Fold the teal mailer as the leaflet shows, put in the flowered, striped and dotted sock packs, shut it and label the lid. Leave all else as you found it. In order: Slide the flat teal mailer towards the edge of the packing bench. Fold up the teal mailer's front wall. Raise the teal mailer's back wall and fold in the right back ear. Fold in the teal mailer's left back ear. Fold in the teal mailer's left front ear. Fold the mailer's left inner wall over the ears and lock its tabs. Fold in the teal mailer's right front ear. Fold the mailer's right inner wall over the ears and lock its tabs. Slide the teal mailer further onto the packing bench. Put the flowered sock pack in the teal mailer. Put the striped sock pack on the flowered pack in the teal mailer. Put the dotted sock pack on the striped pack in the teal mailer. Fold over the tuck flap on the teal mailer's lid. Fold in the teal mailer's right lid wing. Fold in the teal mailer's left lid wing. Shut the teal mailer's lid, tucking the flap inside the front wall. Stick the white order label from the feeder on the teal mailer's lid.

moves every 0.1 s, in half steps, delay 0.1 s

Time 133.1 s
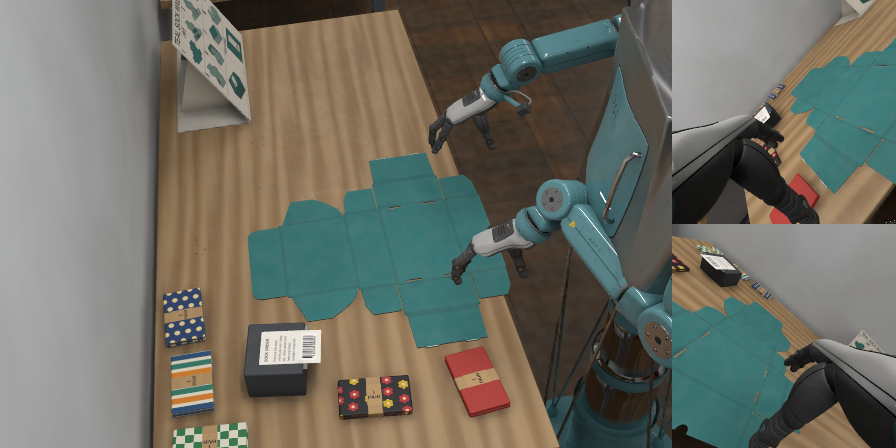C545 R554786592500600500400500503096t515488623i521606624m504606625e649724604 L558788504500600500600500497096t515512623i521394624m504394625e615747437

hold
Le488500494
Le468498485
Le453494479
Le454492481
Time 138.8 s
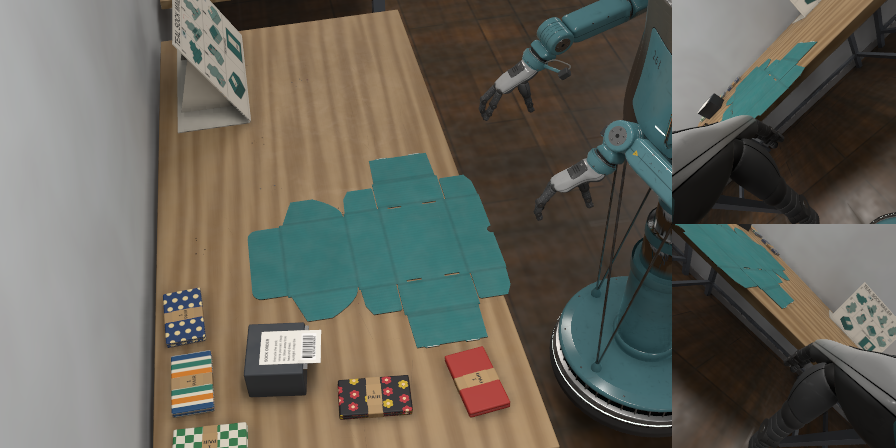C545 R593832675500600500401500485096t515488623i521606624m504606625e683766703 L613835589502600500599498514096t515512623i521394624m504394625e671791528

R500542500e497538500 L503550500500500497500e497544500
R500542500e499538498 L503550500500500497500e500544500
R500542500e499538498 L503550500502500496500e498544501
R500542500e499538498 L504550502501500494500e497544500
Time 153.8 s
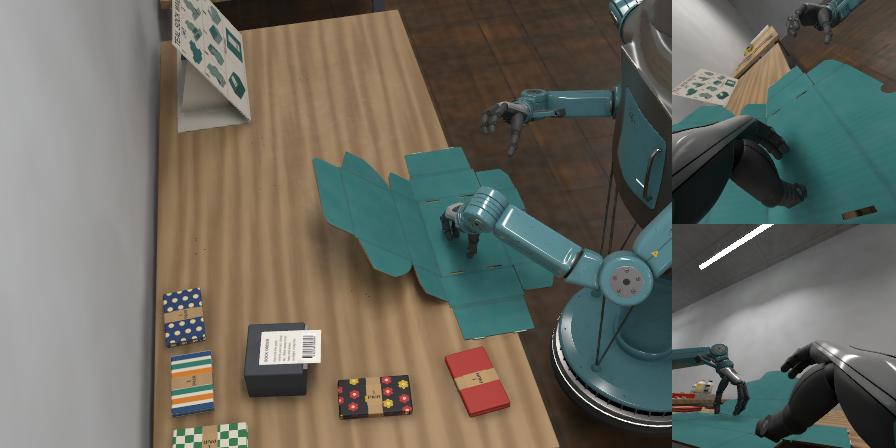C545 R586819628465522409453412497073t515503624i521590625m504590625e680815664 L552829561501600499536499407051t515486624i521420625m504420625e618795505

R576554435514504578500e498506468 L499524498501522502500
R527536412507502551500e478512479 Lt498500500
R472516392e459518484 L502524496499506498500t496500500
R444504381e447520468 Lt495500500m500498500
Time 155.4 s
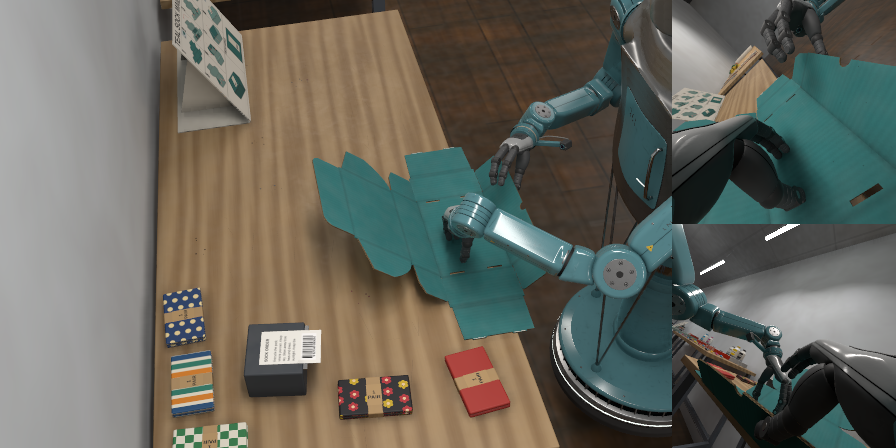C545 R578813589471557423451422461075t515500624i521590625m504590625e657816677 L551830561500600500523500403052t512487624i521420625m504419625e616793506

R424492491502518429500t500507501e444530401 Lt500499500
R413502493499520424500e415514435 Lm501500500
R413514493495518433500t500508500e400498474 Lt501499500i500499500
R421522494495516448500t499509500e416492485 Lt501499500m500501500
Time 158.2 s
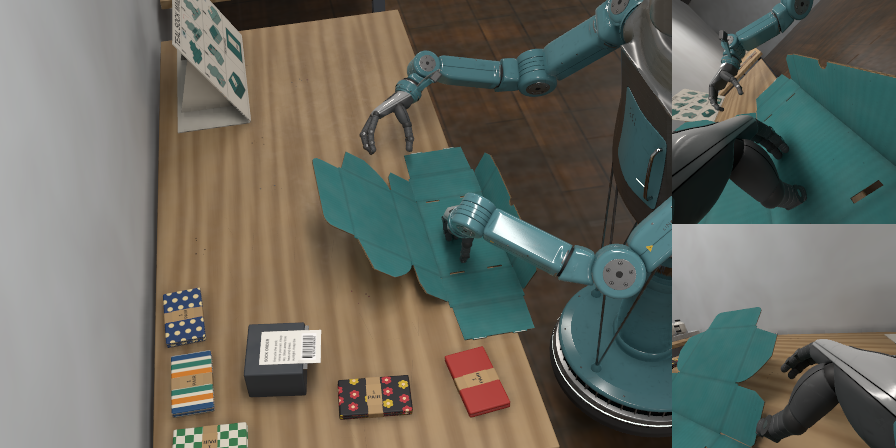C545 R513816627505560420403485483072t515503624i521590625m504590625e603799672 L550830561499600500523500403052t516486624i521419625m504420625e616793506

R447558476499504498500
R468548454499504496500 Li501502500
R487534442 Lt503500501
R501520438500502497500 Lt502500501
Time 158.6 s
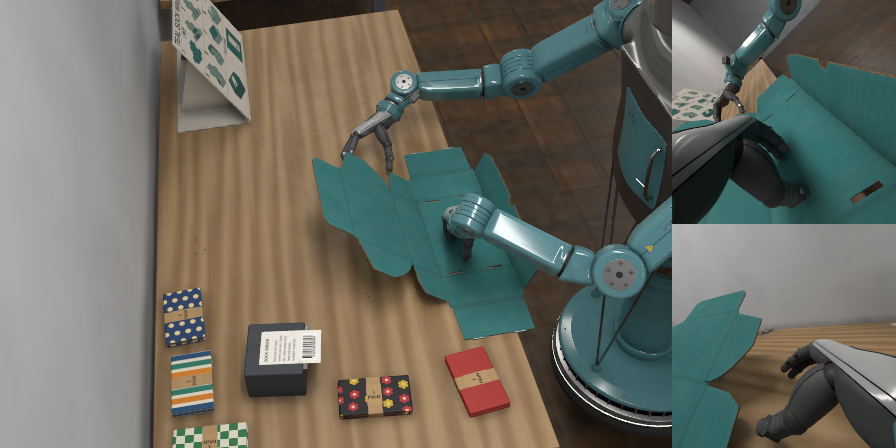C545 R504826620505559419402487484072t515503624i521590625m504590625e596795663 L550830561499600500523500403052t519486624i521419625m504420625e616793506

R520500451498502494500 Lt501500501
R547474473493500488500 Lt500500501
R568462486489500483500 Lt499500500
R576472480488500482500t501499500 Lt499501500
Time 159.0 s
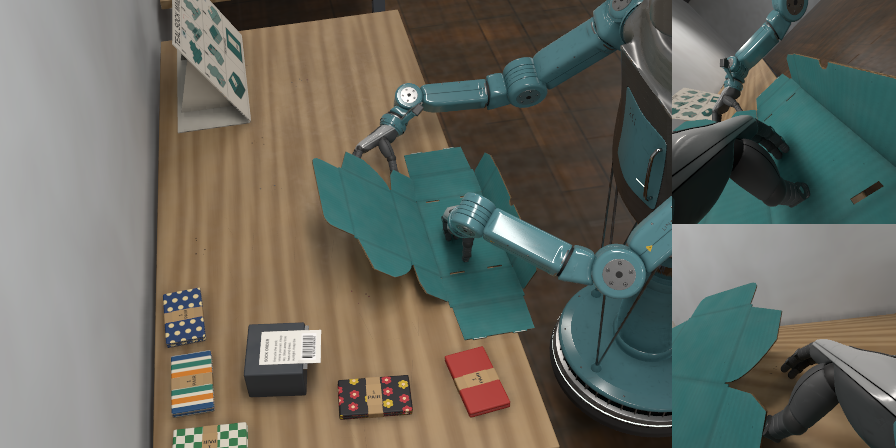C545 R511824612508556417401492485072t514504624i521590625m504590625e603802665 L551830561500600500523500403051t519486625i521420625m504420625e616793506

R572490466488498484500 Lt498501500
R561504451488498492500 Lt498501500
R555514444490498497500t501498500 Lt497501500
R550520445494500505500 Lt496501500
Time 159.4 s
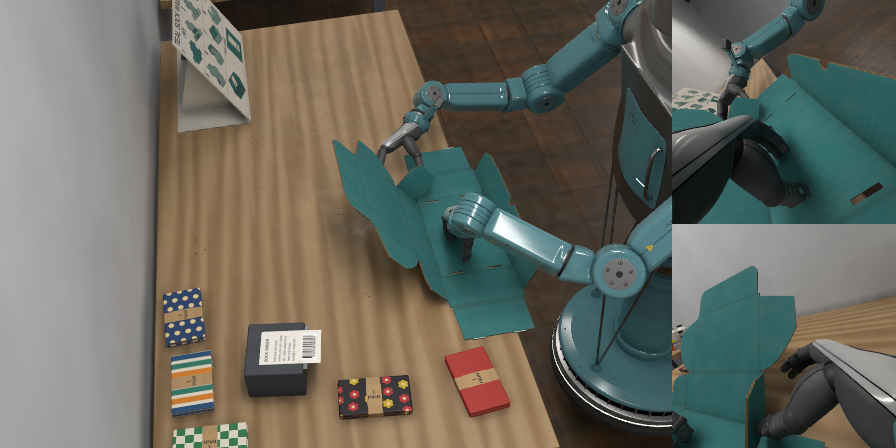C545 R525822604513548413401499485071t515504624i521590625m504590625e614810665 L551830561500600500524500403051t518486624i521420625m504420625e616793506

R547524450497500512500t501498500 Lm500499501
R544526455500500516500 Lt496501500
R537528463502500516500t501499500 Lt495501500
R526528472502500516500
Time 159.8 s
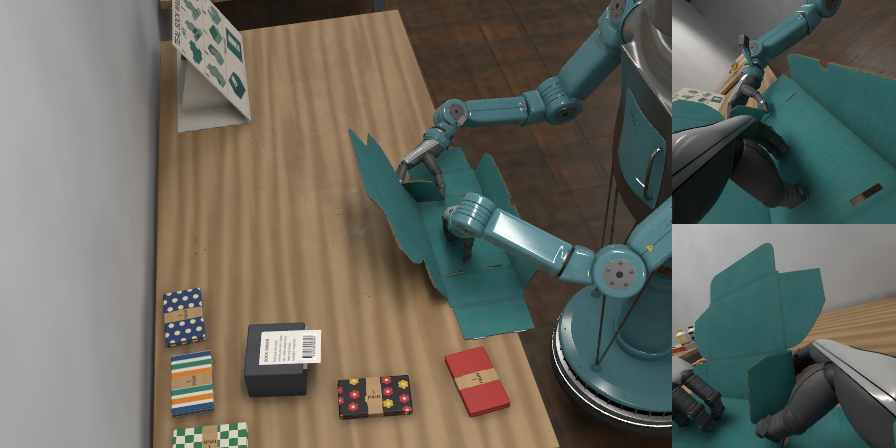C545 R535826594509548413402491485074t515502624i521592625m504590625e624815661 L551830561500600500524500403051t518487624i521420625m504420625e616794506

R515526480501500517500e522508498 Lt494500500
R507528489501500514500e511504507
R503528495502498509500t499502500i501498501e505500509 Lt494500500
Rt495502500 Lt493500500
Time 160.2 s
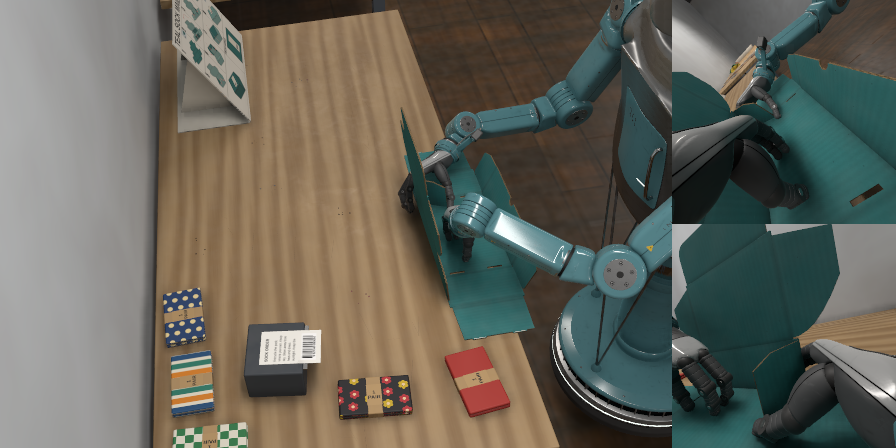C545 R537830592503548412403480486074t522502624i521592625m504590625e626816662 L551830561499600500524500403051t517487624i521420625m504420625e616794506

R501520494t490501500
R501518494502500503500i500497500 Lm500498501
Rt487500500 Lt493500500i500500501
Rt485500500 Lm501498501
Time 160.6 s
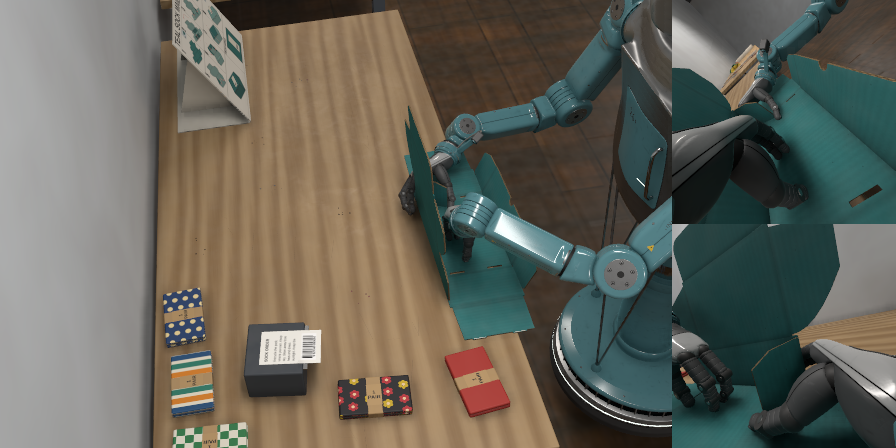C545 R538830592503548412403480485073t525503624i521591625m504590625e626816662 L551830561500600500524500403051t516487624i521421625m504420625e616794506

Rt483500500i500498501 L503522490500498497500t493503500i500497501m501496501
Rt482501500i500499501 L518500465510480490500t494503500i500496500
Rt480501499 L538474432522458483500t496504500m500496500
Rt478501499 L545452405531446478500t499505500i500499499
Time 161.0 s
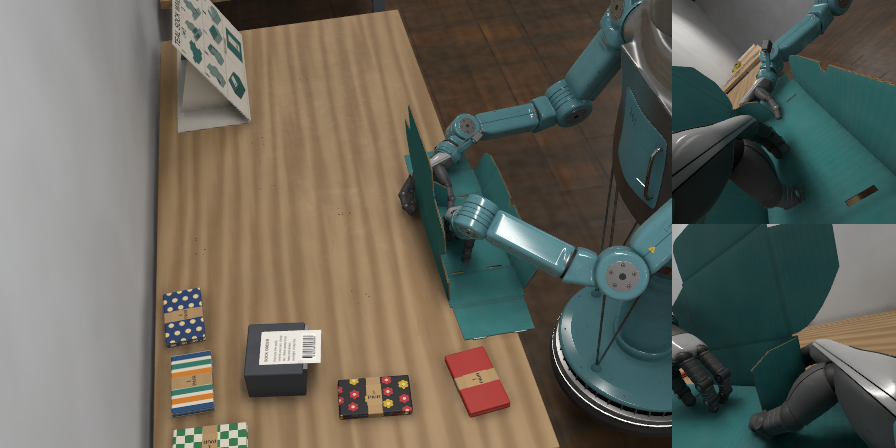C545 R537830592504547412403480485073t525502625i521590626m504590625e626816663 L554829557504600505533503406055t510488624i521418626m504416626e622796500

Rt486503500i499500500m501499500 L541450398534442478500t504501500m500501499
Rt491507500i500497500m501497500 L535462393533440477500t505499500
Rt492511500i500495500m500496500 L528472388534438475500t505499500
L513484388534440475500m500501500
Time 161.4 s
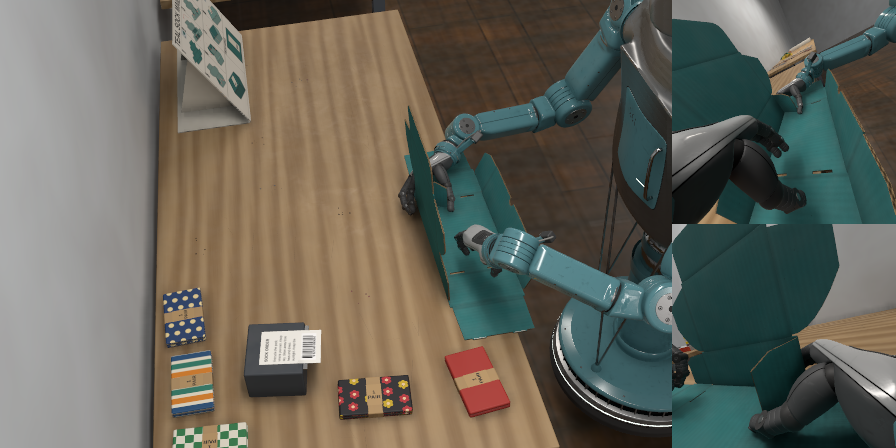C545 R538830592504548412403481485071t525503625i521590626m504589625e626816662 L562819537511594532570515430057t513489624i521417625m504417625e640798485

Rt490509500i500496500m500497500 L491498392533442477500
Rt489506500i500498500m500499500 L463510409531442478500
Rt488504500i500499500 L440518431529444479500
Rt488502500i500501500m500501500 L423520474529446479500
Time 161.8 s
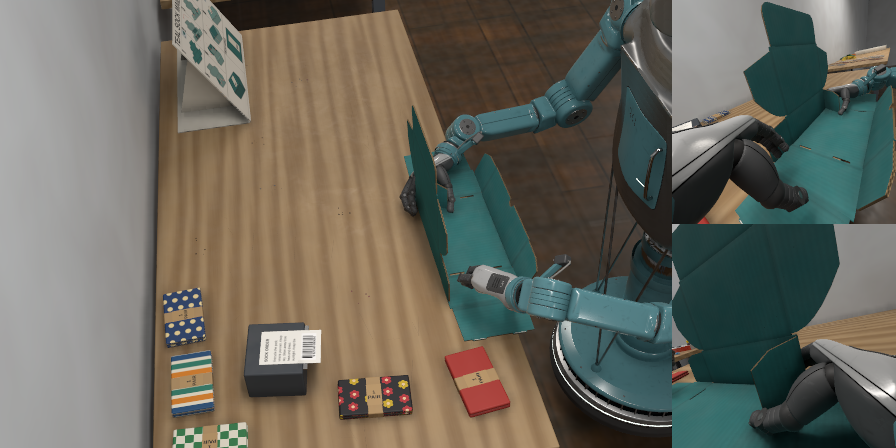C545 R538831592504548412403480485066t526505624i521588625m504586625e626816662 L559818517506582557594514470057t515489624i521417625m504417625e647799482

Rt488501500 L420520518528450480500
R500514500 L443518560525452483500
Rt488501500i501500500m500501500 L479512583522456485500
Rt488501500 L522504569514472492500
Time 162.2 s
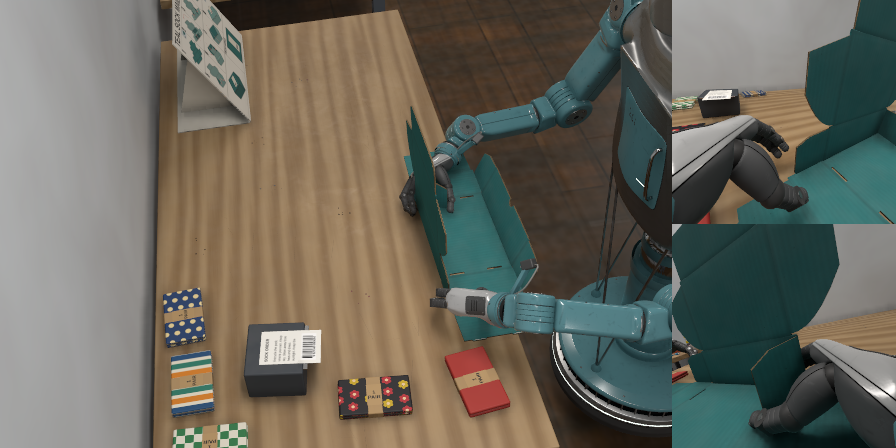C545 R538831591504548412403480485068t526505624i521590625m504587625e626816662 L545821523493569572600503507057t515489624i521417625m504417625e644804490

Rt488500500 L553500537
L563500524
L558500531i500501500
Rt489500500 L547500547
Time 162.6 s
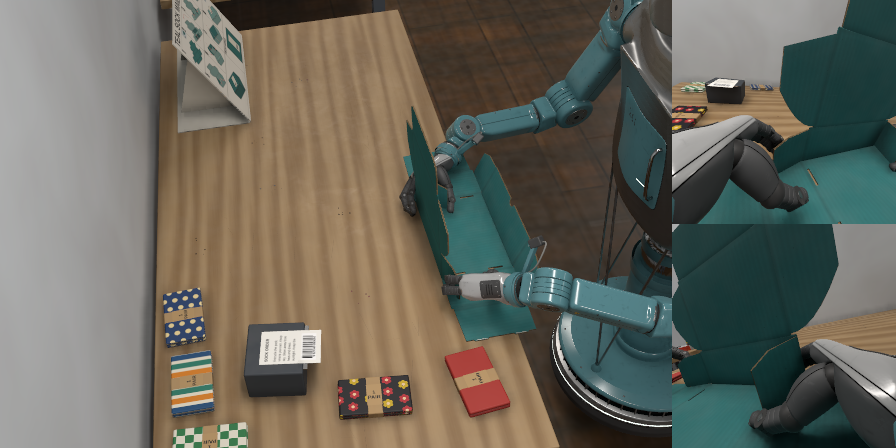C545 R538831591503548412403480485069t526505624i522590625m504587625e627816662 L555821532488566574599500515057t515489624i521415625m504417625e656808490

L536500558502500499500i500503500
L520500566i500504500
L504500569
L491506563500490500500i500503500
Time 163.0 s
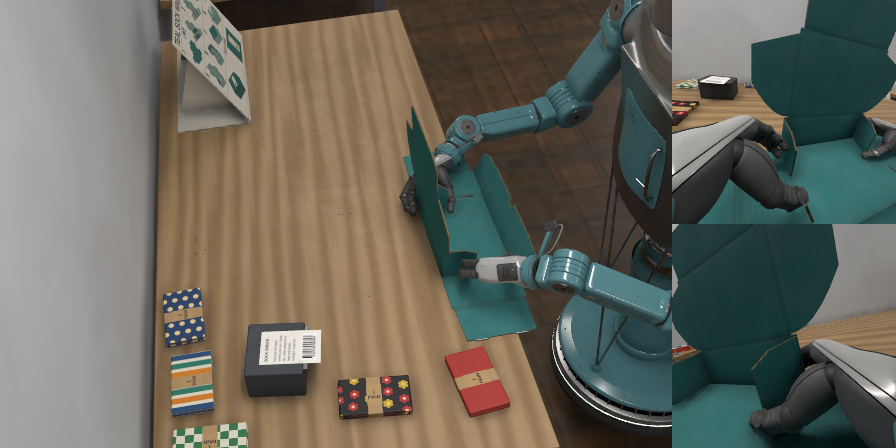C545 R538831591503548412403480485069t526505624i522590625m504587625e627816662 L561821544488566574599500516056t515489624i521418625m504417625e658812495

L484508556500476500500
L476506550500468500500
L468504546500468500500
L463504537500466500500i500499501e484518576
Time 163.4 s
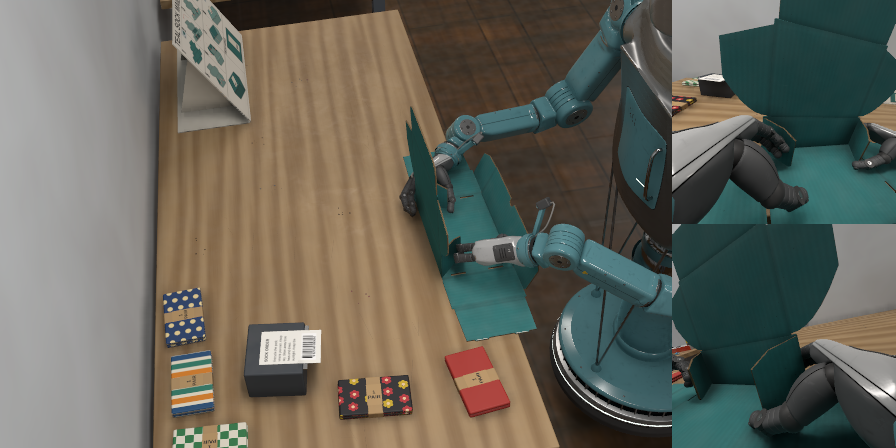C545 R538831591503548412403480485069t526505624i522590625m504587625e627816662 L557821555476566571595500532055t515489624i521420625m504417625e657818511

L464502526500468500500i500498501e480508552
L484498477498484501500e493494478
L509496421498504501500e513478410
L527494386500516500500i500499499e530464377
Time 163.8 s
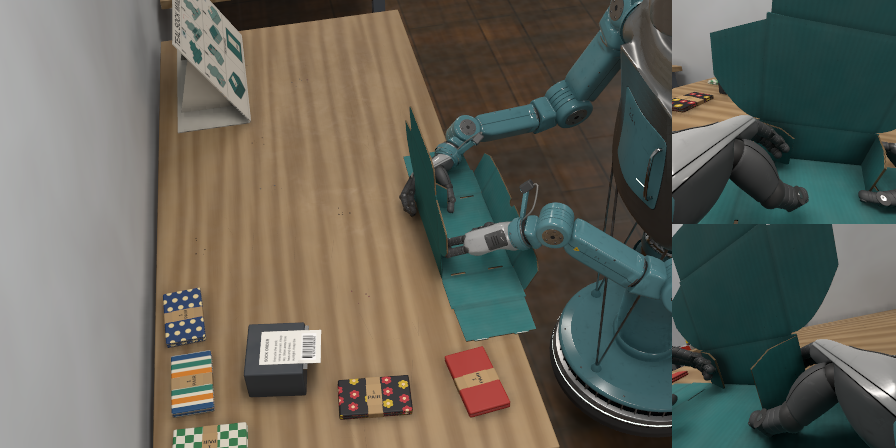C545 R538831591503548412403480485069t527505624i522590625m504587625e627816662 L552821555465566567588500547056t515489624i521419626m504418625e656817509

L532492380500518500500e537452376
L532488383500518500500e539440382
L534488386500518500500e541432394
L556496410500518500500e560436414
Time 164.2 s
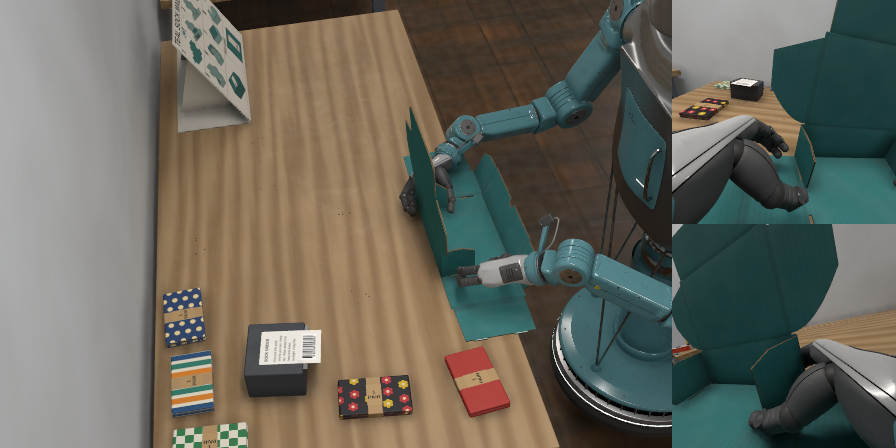C545 R538831591503548412403480485069t526504624i522590625m504587625e627816662 L559819531473566570594500535056t515489624i521418625m504418625e665806484

L580506444500518500500e578444438
L592516491502518499500e581458464
L587524526502518499500e568476486
L549524558502516499500
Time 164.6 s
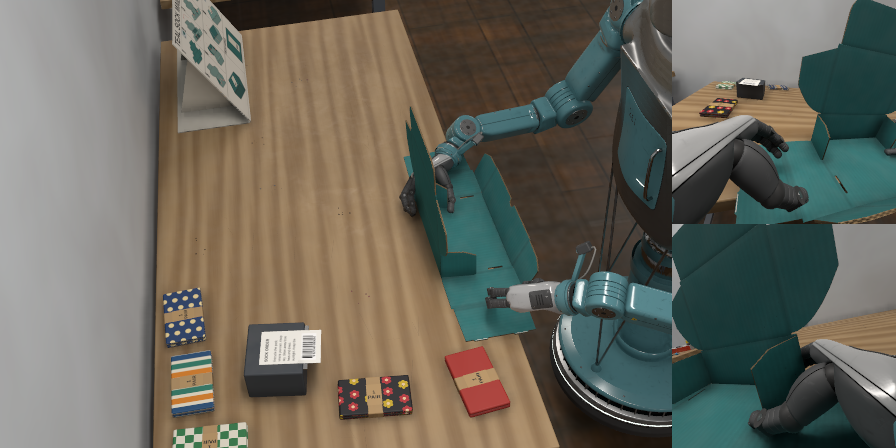C545 R538831591503548412403480485069t527505624i522590625m504587625e627816662 L576821522482566573597500523056t515489624i521418625m504418625e680797476

L507520576499514498500
L467502555
L444484519500504500500
L435476505
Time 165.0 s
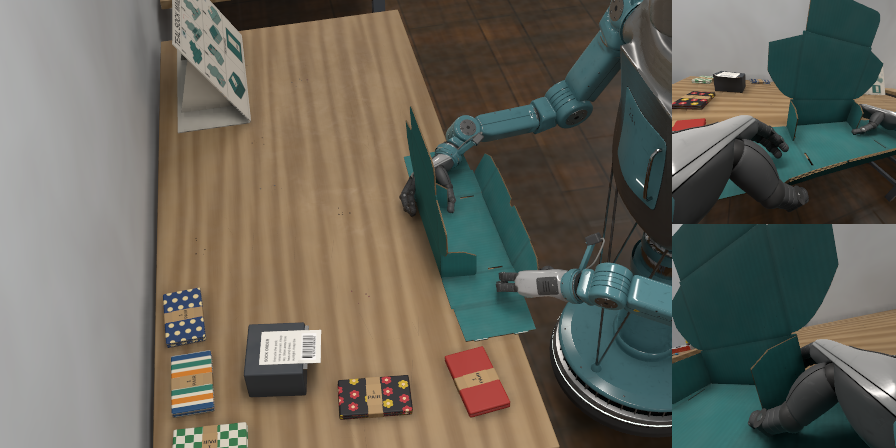C545 R538831591503548412403480485069t527505624i522590625m504587625e627816662 L576823534488566574599500516056t515489624i521418625m504418625e673802480

L437476514
L444480529t501498500
L451484544
L465490556t502497500
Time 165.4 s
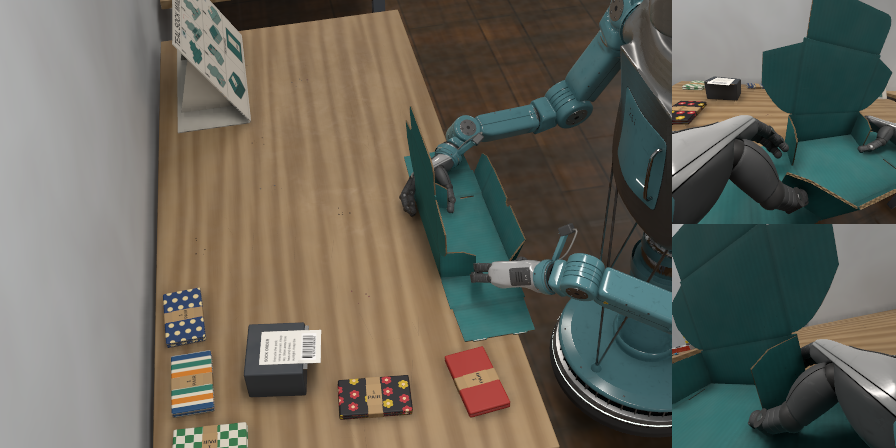C545 R538831591503548412403480486069t527505624i522590625m504587625e627816662 L564819538489566574599500515058t513490624i521418625m504418625e660805484

L479496563t503497500
L489504560500510500500
L495508555500520500500t503498500
L501512546502526499500
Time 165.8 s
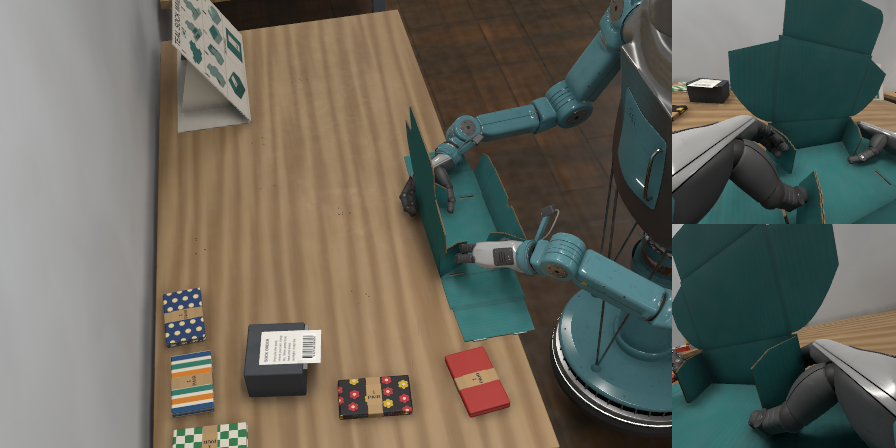C545 R538831591503548412403480486069t527505624i522590625m504587625e627816662 L560818550492566575599500510055t515488624i521418625m504418625e652807490

L506510533502522499500
L502510483503508500500t501500500
L496510431503494500500t500501500
L504502399504484499500
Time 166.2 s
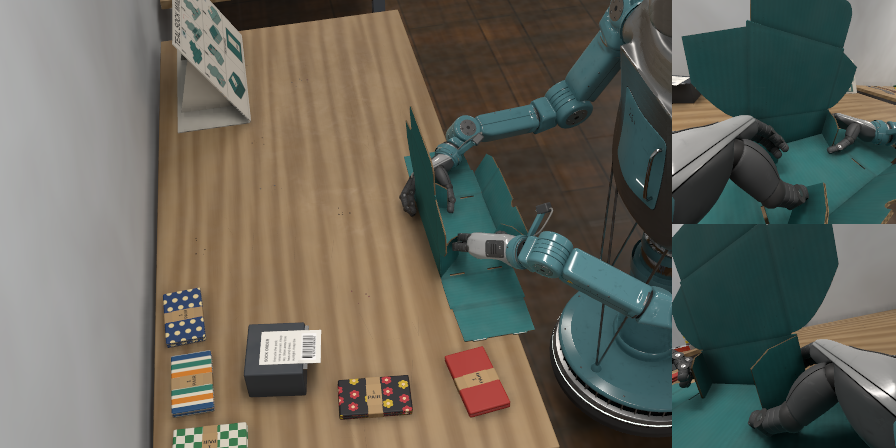C545 R538831591503548412403480486069t527505624i522590625m504587625e627816662 L561820551501565576600500499054t517487624i521418625m504418625e652806487

L519492395506482501500
L529486398504482502500t499501500
L528484404503484500500
L519488437503490500500t499501500
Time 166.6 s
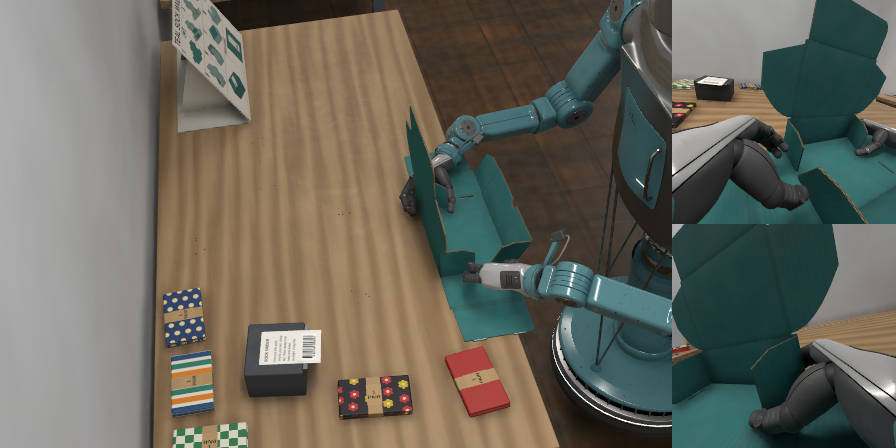C545 R538831591503548412403480486069t527505624i522590625m504587625e627816662 L565818530490563577599500512055t516488624i521418625m504418625e665800478

L507496474502496499500
hold
L498502501
hold
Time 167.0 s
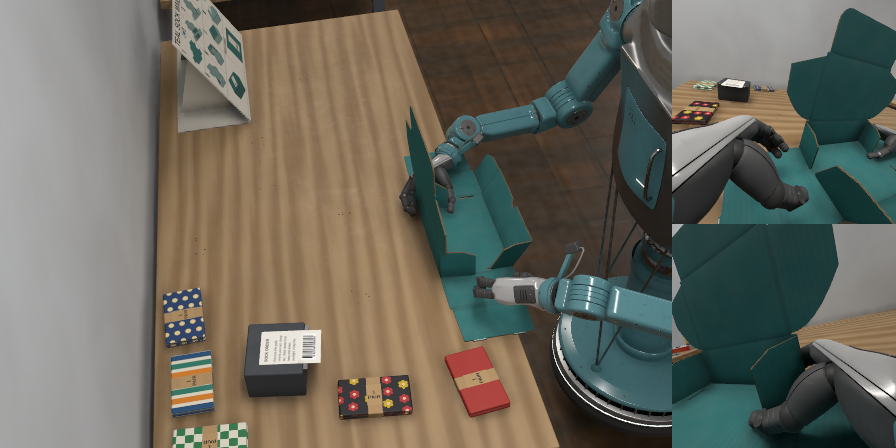C545 R538831591503548412403480486069t527505624i522590625m504587625e627816662 L567817525488562578599500515056t516489624i521418625m504418625e667798476

hold
hold
L497502500
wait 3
L532496469506496501500t499505500i500495500m500495500
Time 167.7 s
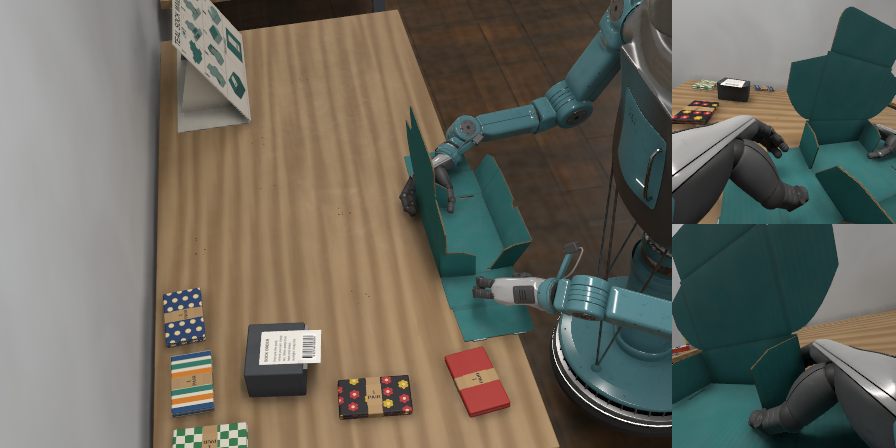C545 R538831591503548412403480486069t527505624i522590625m504587625e627816662 L566817525488562578599500515056t516489624i521418625m504418625e666799476

L564494436512492498500t499511500i500489500m500490500e583474480
L585496420514492499500t500515500i500485500m500485500e601470486
L584506423514492499500t500512500e598478501
L584522426514492499500i500494500e592492519
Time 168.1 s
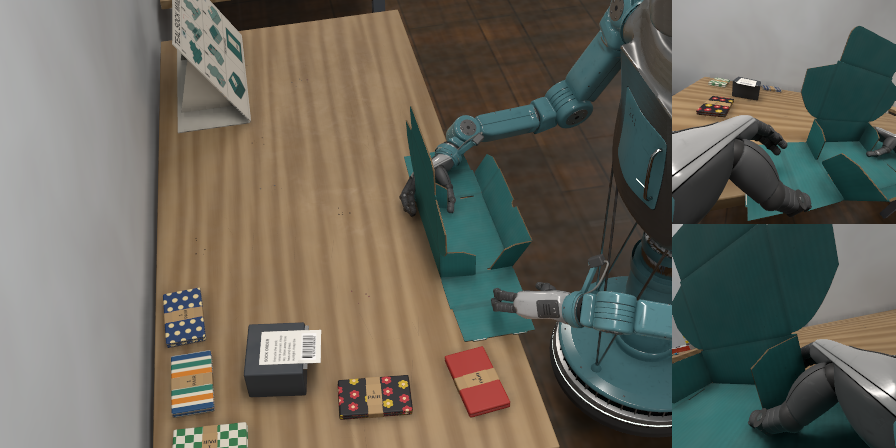C545 R538831591503548412403480485069t527505624i522590625m504587625e627816662 L579816512484556581598498520080t515500624i521405625m504406625e685793474

L578542431515490496500e577510536
L559570445515490496500e549526545
L536592469514492499500
L512596503514492499500
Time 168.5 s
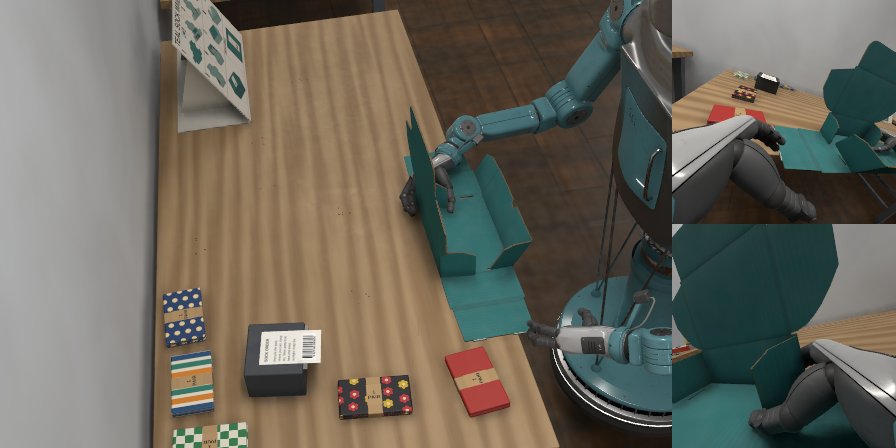C545 R538831591503548412403480485069t527505624i522590625m504587625e627816662 L593826500479547586596494527088t515505624i521402625m504402625e696798483

L495584535513492497500
L481552566513492497500
L475514578509494498500
L482464555502498499500
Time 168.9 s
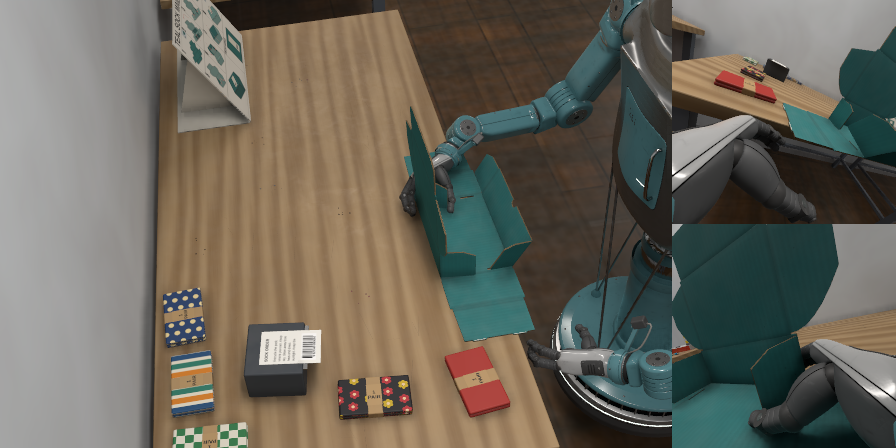C545 R538831591503548412403480486069t527505624i522590625m504587625e627816662 L592840509475539589595490531088t515505624i521402625m504402625e695806491

L493424523493504501500
L497398515482510499500
L491386527476514499500
L479390547473516504500
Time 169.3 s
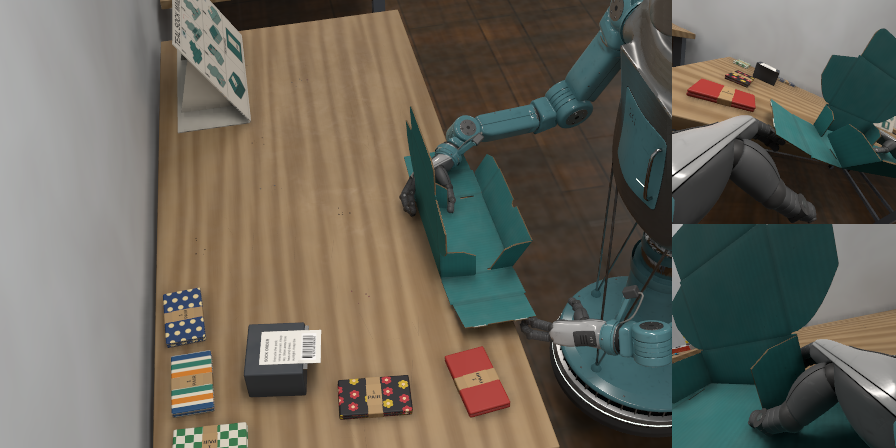C545 R538831591503548412403480486069t527505624i522590625m504587625e627816662 L590827514477544587595492529088t515505624i521402625m504402625e696799484

L467406567473516511500i501500500
L463434585468514521500
L467460593462512533500
L478490591455510549500i501499500
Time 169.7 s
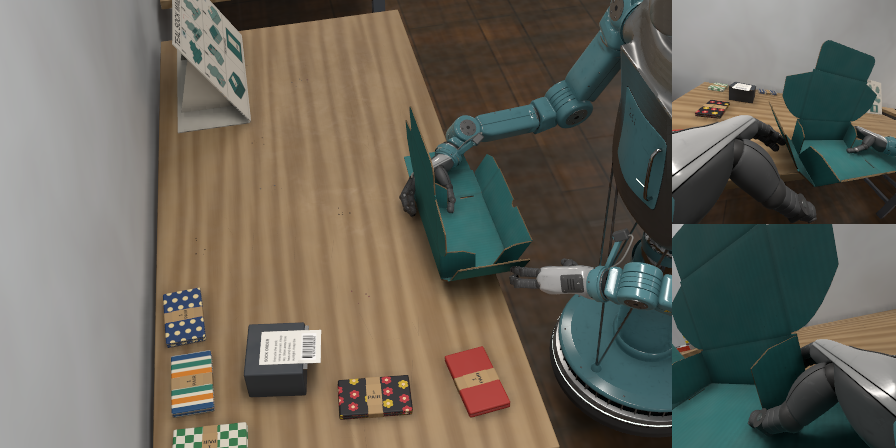C545 R538831591503548412403480485069t527505624i522590625m504587625e627816662 L584807529482563575598507518088t515505624i521402625m504402625e683795475

L490514587448508560500
L500524571448496557500
L504526553453482547500
L496518537464470531500
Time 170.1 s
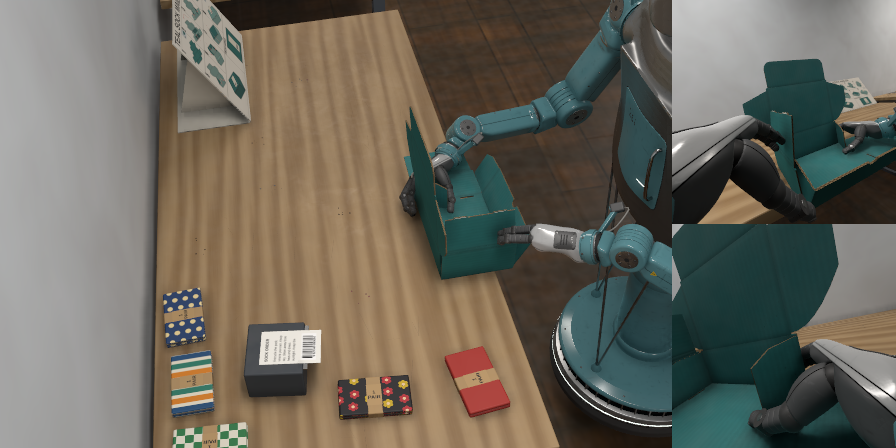C545 R538831591503548412403480485069t527505624i522590625m504587625e627816662 L581810545455574551587548507089t515505624i521400625m504402625e688811496

L481510528474468518500i501502501
L463500521480476511500
L451496521485490507500
L446500525488502502500i502501500e430516505
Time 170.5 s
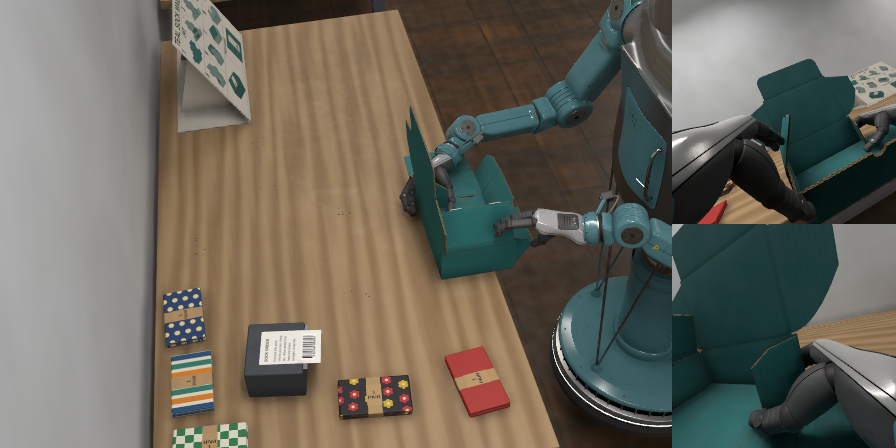C545 R538831591503548412403480485069t527505624i522590625m504587625e627816662 L576810550437573527577562513089t515505624i520401626m504402625e688819520

L448506528491508495500i502501500e423510480
L462518526492508486500e434506488
L477526523492502481500i501501500e452506510
L485534520490494477500t501497501e457508524
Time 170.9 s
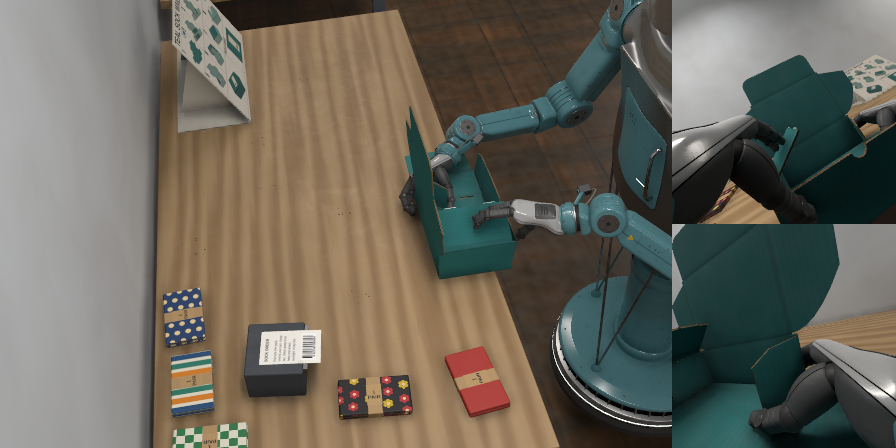C545 R538831592503548412403480486068t527505624i521591625m504587625e627816662 L568811555442577524581559506090t515507624i522401625m504402625e675821519

L484536515488488472500e448506528
L488514507485494453500t501497501i500501500e407498521
L494490502485504436500i499500500e355482501
L493474498479518422500t500497500e313456493
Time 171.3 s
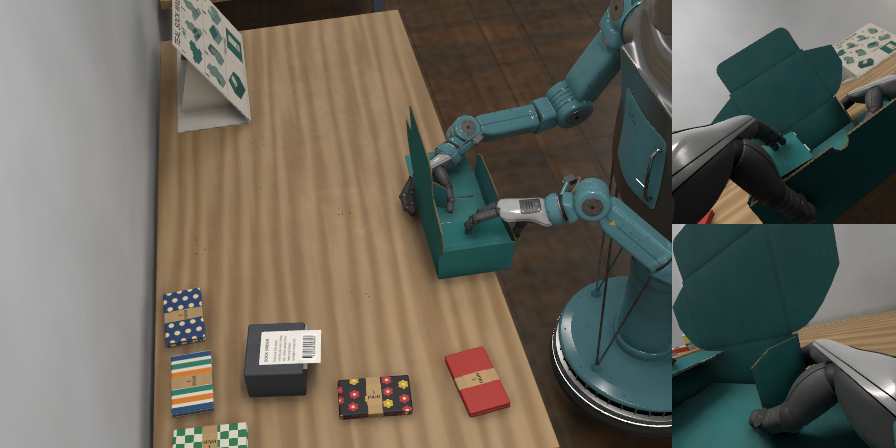C545 R538831592503548412403480486068t527506624i521591625m504587625e627816662 L566815558463592515593537506088t515505625i522402625m504401625e656820523

L489468496470532414500t499500500e298424500
L485466491460554430500e327404466
L485476484456578461500t500502500m500502501e379398412
L486492476464580490500m500502501e437416395
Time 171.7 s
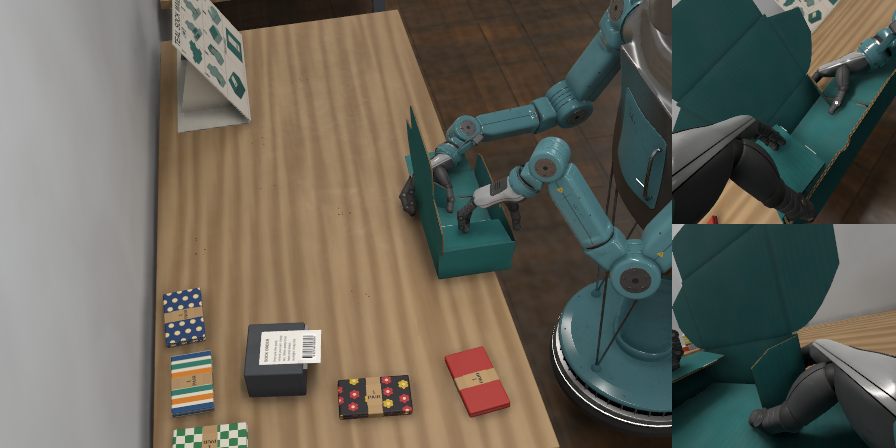C545 R538831592503548412403480486068t527505624i522591625m504587625e627816662 L566809556512599492596486475088t515504625i521402625m504401625e622802514

L487502477478566507500e481450418
L492506483488556514500
L492508486490552516500m499499500
L493506491492538512500
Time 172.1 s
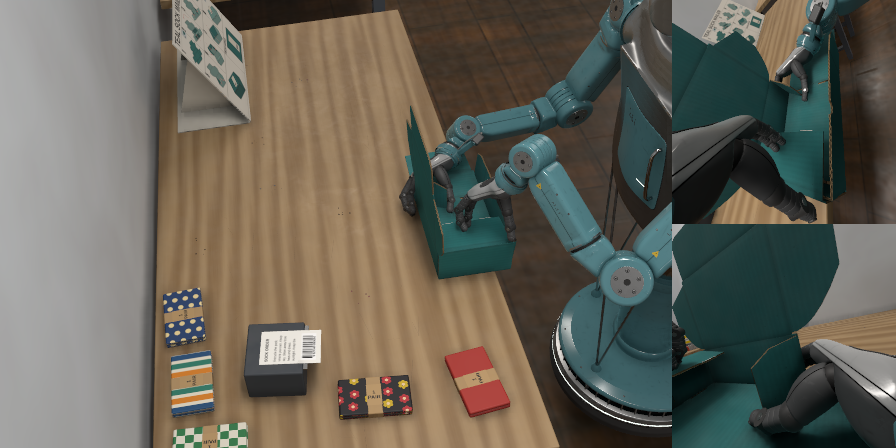C545 R538831592503548412403480486068t527506624i522591625m504587625e627816662 L563809551499596473575483436088t515505625i521402625m504403626e620795501

L495504494497518505500m500499499
hold
hold
L496504498502506503500t500501500m500501500
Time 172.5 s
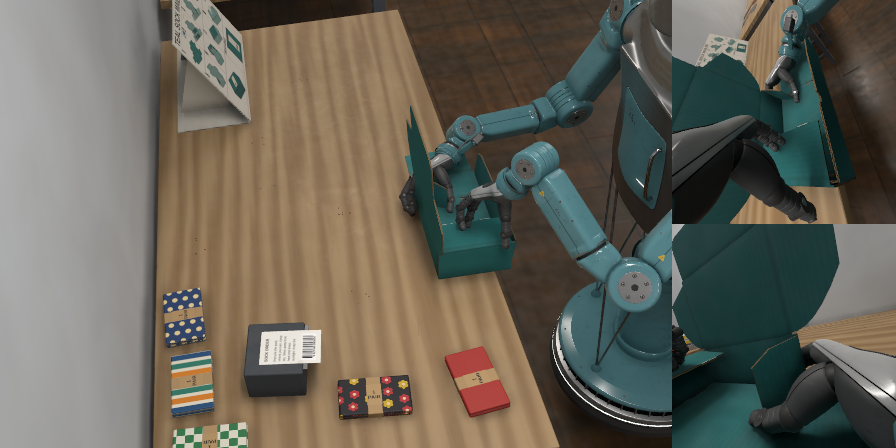C545 R538831592503548412403480486068t527506624i522591625m504587625e627816662 L562809550491595471567484427088t515505625i521401625m504402625e621795499

L484512492513536520500t500496500i500505500m500505500
L472522484526566536500t500496500i500505500
L472524481534574539500i500505500m500505500
L475522484537564534500t500497499i500505500m500505500
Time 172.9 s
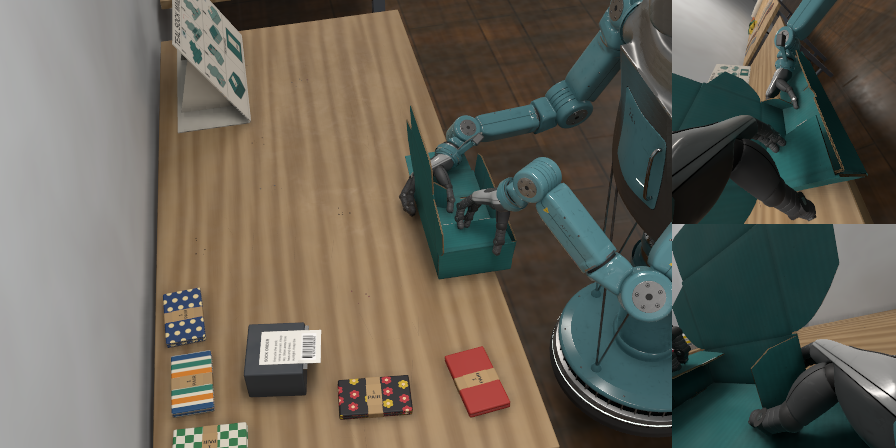C545 R538831592503548412403480486068t527506624i522591625m504587625e627816662 L558812549470595489542503409081t515502625i521406625m504406625e632797490

L480514491533544522500t500497499i500505500m500505500
L485508494524524514500t500496500i500505500m500505500
L493504498515510506500t500494500i500506500m500505500
L497502500507504502500t500494500i500506500m500505500
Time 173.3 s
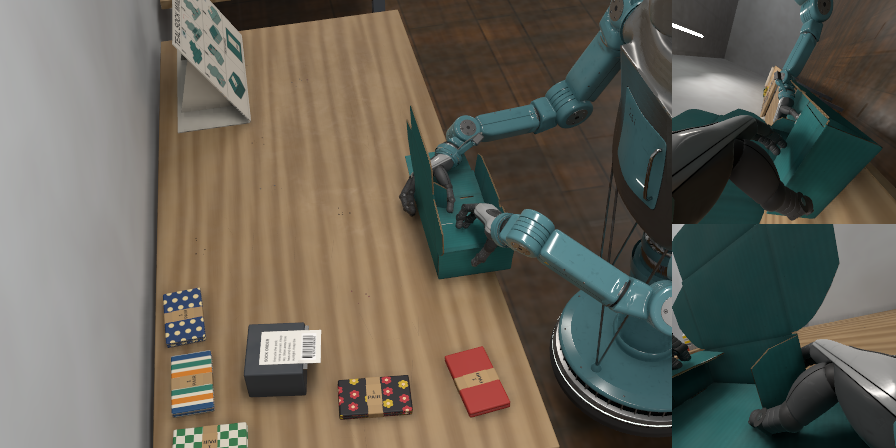C545 R538831592503548412403480486068t527506624i522591625m504587625e627816662 L554814549457589517515526404073t515499624i521410625m504411625e636798487

Lt500495500i500506500m500505500
L499500498t500495500i500506500m500505500
L500498497t500495500i500506500m500505500
L499498496t500495500i500506500m500505500
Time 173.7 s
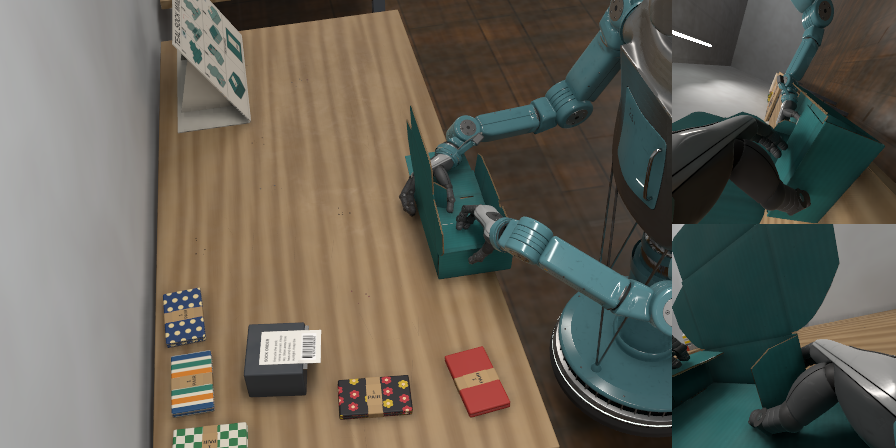C545 R538831592503548412403480486068t527506624i522591625m504587625e627816662 L554814549456588521513529405060t515491624i521415625m504418625e637799487

L495508497494500499500t500495500i500505500m500505500
L489518496489500499500t500496500i500505500m500505500
L489524496485500497500t500496500i500505500m500505500
L489526496482500497500t500496500m500505500
